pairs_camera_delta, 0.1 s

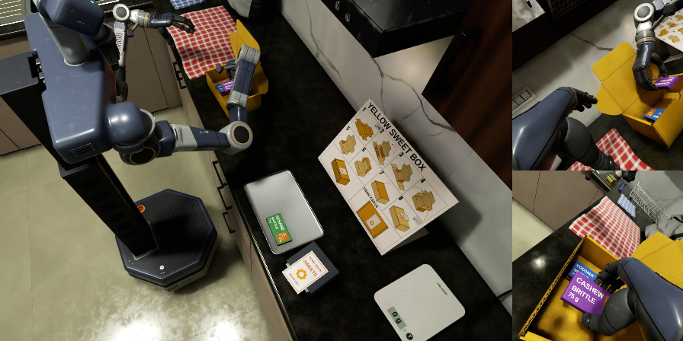R -87 -357 1369, 0 54 84, -42 -76 49, 47, tips 16 16 124, 21 77 125, 4 78 125, -12 78 122, -28 74 110. L -308 -549 1392, 61 43 66, -79 33 52, 96, tips 15 12 123, 21 -105 124, 4 -106 126, -13 -107 122, -28 -105 102. Base. Camera 1067, 0 -54 -84

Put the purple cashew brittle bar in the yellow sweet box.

R: position x=-1 y=+22 z=+33 grip=-14 thumb thumb_x=+0 thumb_y=+21 thumb_z=-4 index index_x=+0 index_y=-12 index_z=-2 middle middle_x=+0 middle_y=-7 middle_z=-1 ring ring_x=+0 ring_y=-4 ring_z=-1 little little_x=+0 little_y=+0 little_z=+0 | L: position x=+0 y=+0 z=+0 rotation rx=+0.1 ry=+0.0 rz=+0.0 thumb thumb_x=+0 thumb_y=+0 thumb_z=+0 index index_x=+0 index_y=+0 index_z=+0 middle middle_x=+0 middle_y=+0 middle_z=+0 ring ring_x=+0 ring_y=+0 ring_z=+0 little little_x=+0 little_y=+0 little_z=+0 | base forward=+0 left=+0 turn_left=+0.0
